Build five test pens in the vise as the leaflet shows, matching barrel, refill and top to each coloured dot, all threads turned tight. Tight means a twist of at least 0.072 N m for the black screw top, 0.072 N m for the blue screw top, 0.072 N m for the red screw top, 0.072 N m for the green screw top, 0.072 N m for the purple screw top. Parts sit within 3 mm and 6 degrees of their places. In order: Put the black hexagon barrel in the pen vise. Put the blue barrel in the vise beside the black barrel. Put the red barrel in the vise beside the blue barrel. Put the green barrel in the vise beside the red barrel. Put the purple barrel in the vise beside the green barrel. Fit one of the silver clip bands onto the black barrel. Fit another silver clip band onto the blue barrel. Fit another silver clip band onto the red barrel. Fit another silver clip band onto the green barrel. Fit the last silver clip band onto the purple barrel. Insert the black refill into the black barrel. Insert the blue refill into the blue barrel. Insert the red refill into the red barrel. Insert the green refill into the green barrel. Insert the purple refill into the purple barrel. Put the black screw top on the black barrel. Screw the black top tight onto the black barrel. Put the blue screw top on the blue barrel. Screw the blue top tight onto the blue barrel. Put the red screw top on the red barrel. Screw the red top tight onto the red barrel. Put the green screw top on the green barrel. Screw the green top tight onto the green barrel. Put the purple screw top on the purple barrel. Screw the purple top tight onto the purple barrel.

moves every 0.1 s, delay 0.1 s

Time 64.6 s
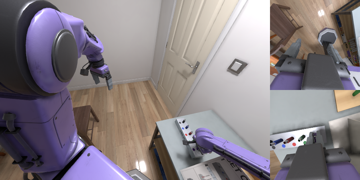C543 R608672290535594504512500401012e625581223 L455587348500600500586500449094e471507270

hold
R500502500500500500520
hold
hold
hold
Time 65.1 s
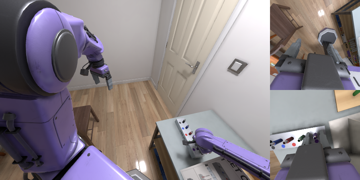C543 R607673289535594504512500401032e624581223 L455587348500600500586500449094e471507269

R500497499
R500486499
R500472500
R500454501e506481488
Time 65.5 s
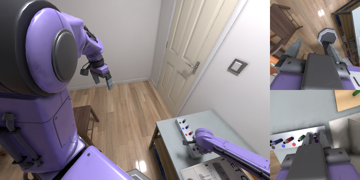C543 R607671289535594504512500401032e625579222 L455586348500600500586500449094e471507269

R499442500
R500434500
R500432499
R503433498500500501500e502472483
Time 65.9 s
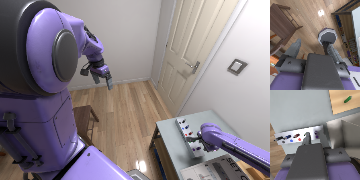C543 R607652289535594504512500401032e626571217 L455587348500600500586500449094e471507269

R508436494499500502500e502477479
R523450486499499505500e505488465
R538467476498498507500e507499452
R550486468498498510500
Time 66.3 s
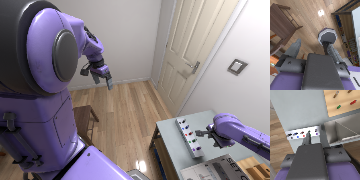C543 R611632287532595504513500401032e628565206 L455587348500600500586500449094e471507269

R555497464498497510500
R556503464498497511500
R556504464498497510500
R555504465498497511500
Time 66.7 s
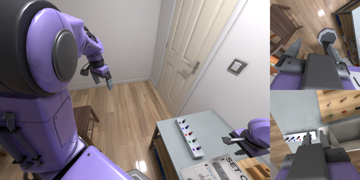C543 R629631276520598504516500401032e628570189 L455587348500600500586500449094e471507270

R555504464498497510500
R555505464497497510500
R554508465497497510500
R545522471498498508500
